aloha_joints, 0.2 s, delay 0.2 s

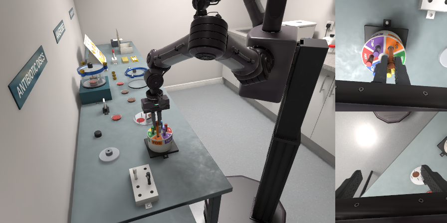R joints 147 19 -104 104 -84 53 171, 374 -38 394, 0 0 -100, 0 100 0, 110. L joints -25 126 13 117 -60 21 90, 414 360 162, 1 0 -100, 70 71 1, 12. Torso joints 790. Base. Camera -9 1006 695, 42 -74 -53, -88 -47 -4
[-0.434, 2.195, 0.233, 2.044, -1.052, 0.362, 1.575, 0.11, 2.569, 0.335, -1.813, 1.823, -1.462, 0.931, 2.991, 1.00, 0.790, 0.000, 0.000, 0.000]

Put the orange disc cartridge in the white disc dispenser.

[-0.557, 2.189, 0.235, 2.022, -0.973, 0.283, 1.582, 0.00, 2.567, 0.329, -1.816, 1.816, -1.462, 0.931, 2.988, 1.00, 0.789, 0.000, 0.000, 0.000]
